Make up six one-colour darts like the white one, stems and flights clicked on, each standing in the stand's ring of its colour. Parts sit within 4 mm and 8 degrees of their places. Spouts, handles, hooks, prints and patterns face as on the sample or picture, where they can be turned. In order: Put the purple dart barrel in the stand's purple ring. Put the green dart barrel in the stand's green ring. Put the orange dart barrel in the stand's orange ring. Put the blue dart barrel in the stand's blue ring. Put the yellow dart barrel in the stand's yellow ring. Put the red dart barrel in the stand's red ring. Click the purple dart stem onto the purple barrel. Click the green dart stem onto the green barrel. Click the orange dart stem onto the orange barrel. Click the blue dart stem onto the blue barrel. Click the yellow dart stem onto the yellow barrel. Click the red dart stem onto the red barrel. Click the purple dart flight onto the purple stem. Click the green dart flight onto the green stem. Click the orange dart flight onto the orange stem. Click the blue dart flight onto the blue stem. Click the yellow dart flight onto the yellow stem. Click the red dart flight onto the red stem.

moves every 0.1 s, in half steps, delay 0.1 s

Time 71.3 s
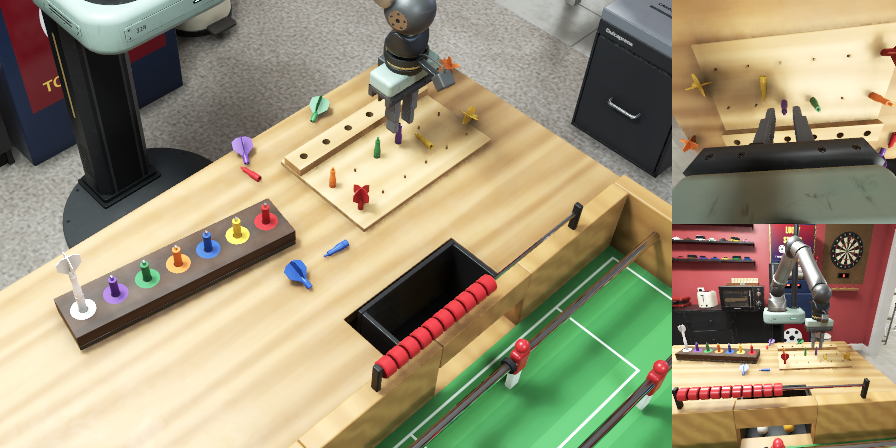C549 R525772536500600500426500433024e463660576

R500510500
R500506500
hold
hold
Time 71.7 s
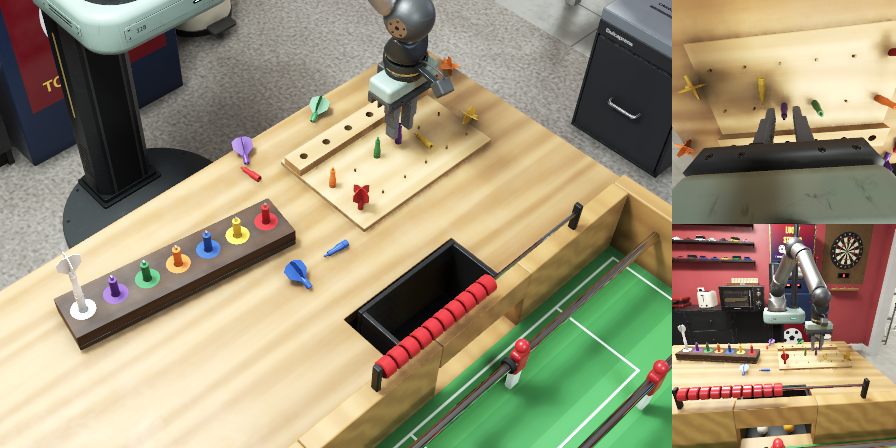C549 R525775536500600500426500433024e464662575

R500500500499498501476
hold
R500500500500500500500
hold
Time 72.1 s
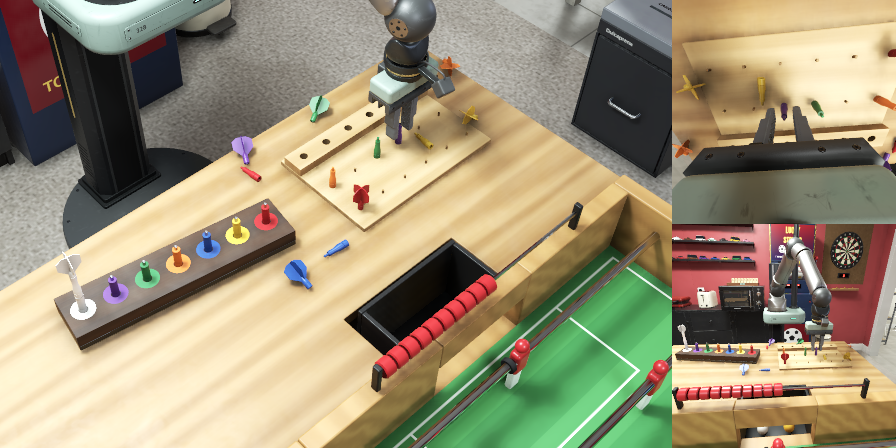C549 R525775536500600500427499432024e464662575

hold
hold
hold
hold
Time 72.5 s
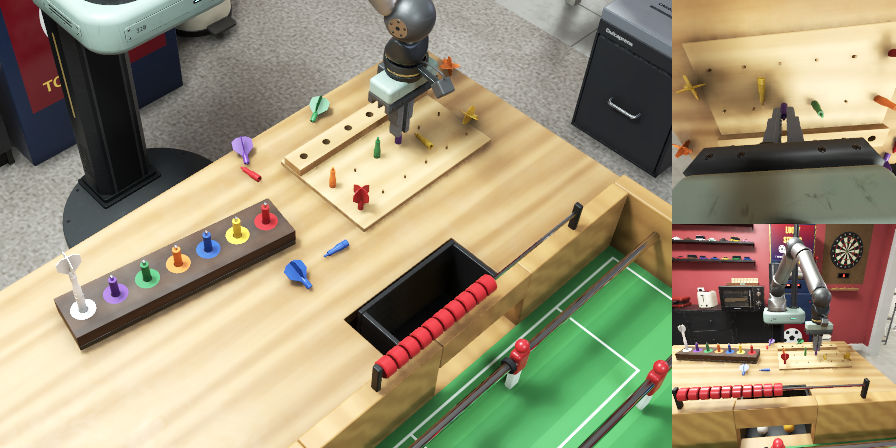C549 R525775536500600500427500432007e464662575

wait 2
R500484500
R500466500
R500454500
R497452497
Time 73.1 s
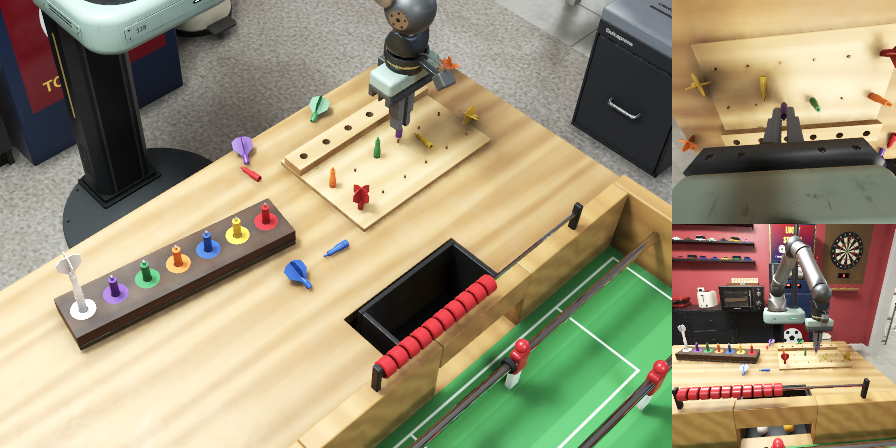C549 R525770536500600500427500432007e463660576

R484452485
R462454471500502500500
R438458452
R419462438501504501500
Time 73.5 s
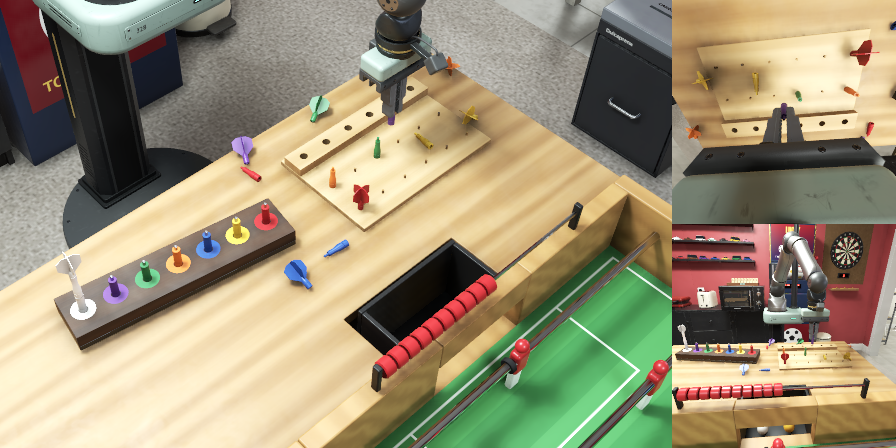C549 R521761533500600499426500433007e458654576

R408470428
R407476427500504500500
R407480427500504500500
R405484426500504500500
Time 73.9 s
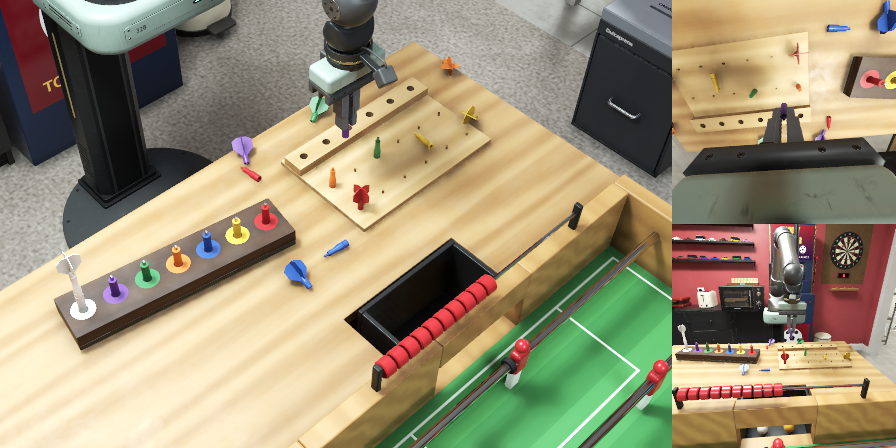C549 R499753516500600500424500435007e447648572

R405486423500504500500
R404488424500504500500
R405490426500504500500
R405492426499504501500
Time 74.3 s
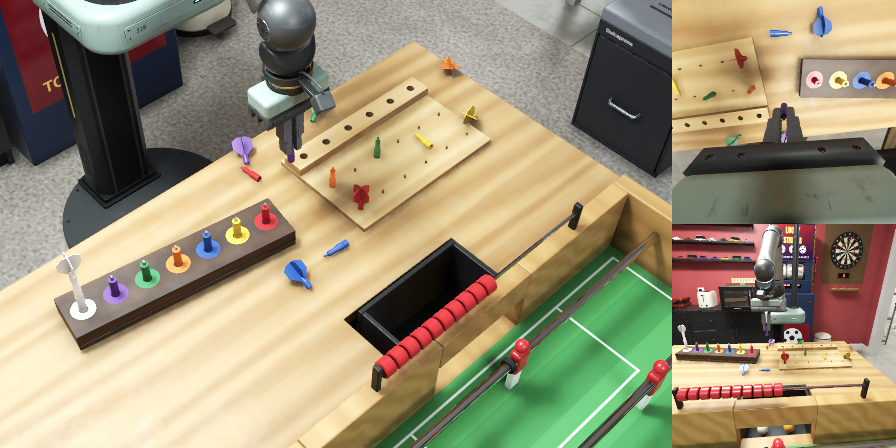C549 R479750499500600500422500437007e437647565

R405494426499504501500
R405496426500504500500
R405496426500504500500
R405498426500504500500
